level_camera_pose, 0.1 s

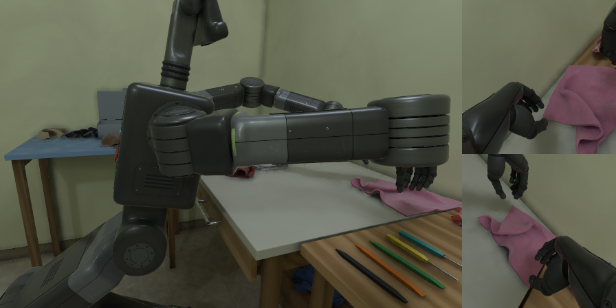R 497 263 685, 2 100 2, 82 -3 58, 31, tips 15 24 124, 21 70 125, 4 70 125, -13 70 121, -28 73 109. L 509 247 894, 30 95 -1, -95 30 2, 20, tips 15 -30 124, 21 -65 125, 4 -65 125, -13 -66 122, -28 -68 110. Base. Camera 1139, 1 26 96, 100 -4 0
R624566421502600502582497558031t500500500i500500500m500500500r500500500l500500500 L627562474530595499405530502020t500500500i500500500m500500500r500500500l500500500 B500500500

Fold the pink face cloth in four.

R627568422502600501582497558031 L636565475533594500406533502021t500501500
